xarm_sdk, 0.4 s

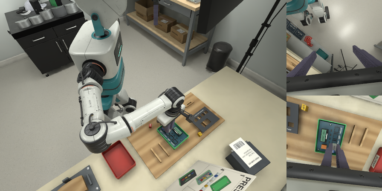R 415 -368 943, 0 -1 -100, -72 -69 1, 13. L 347 272 1195, 0 0 -100, 0 100 0, 128. Base. Camera 342 -722 1662, -7 62 -78, 100 5 -5
right.set_servo_cartesian([415.1, -368.3, 943.0, 179.6, -0.1, -46.3])
right.set_gripper_position(85)
left.set_servo_cartesian([346.8, 271.5, 1195.0, 180.0, 0.0, -180.0])
left.set_gripper_position(850)
base.move(0.0, 0.0, 0.0)

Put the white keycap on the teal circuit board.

right.set_servo_cartesian([415.7, -366.9, 931.5, 180.1, -0.1, -48.9])
right.set_gripper_position(45)
left.set_servo_cartesian([346.8, 271.3, 1195.1, 180.0, 0.0, -180.0])
